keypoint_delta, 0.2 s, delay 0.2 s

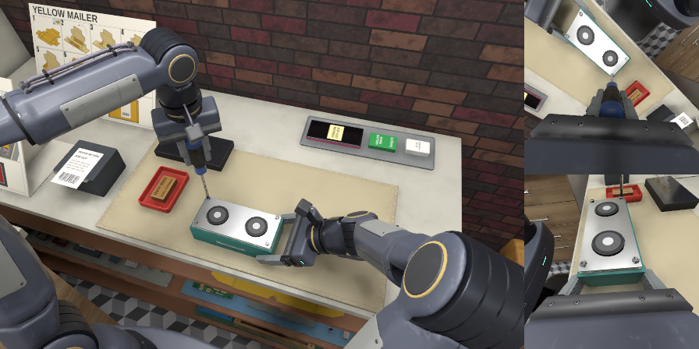R -12 716 373, -77 58 27, 33 0 94, 90. L -150 523 458, 0 100 1, -96 0 -29, 29. Base. Camera 1542, -3 79 61, 100 4 0

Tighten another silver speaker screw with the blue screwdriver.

R500500500503501509495501490 L499506500531499523472499473 B500500500
